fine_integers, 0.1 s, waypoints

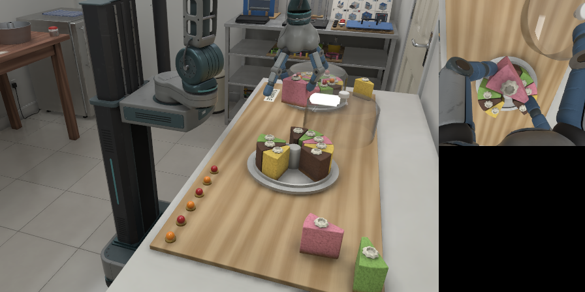R 501 -133 227, 7 9 -99, 84 -54 1, 69, tips 0 -44 158, 115 0 145, 0 44 157, -115 0 145. Base. Camera 619 -1132 574, -28 82 -49, 95 33 0
50122,-13342,22694,-27114,-14840,-1564,6853,0,-4382,15763,11452,0,14526,0,4371,15735,-11499,0,14542,0,0,0

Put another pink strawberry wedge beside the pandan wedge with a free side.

46054,-20077,18353,-26744,-15398,-1409,5374,0,-4083,15663,11514,0,14529,0,4026,15668,-11551,0,14521,79,0,-6
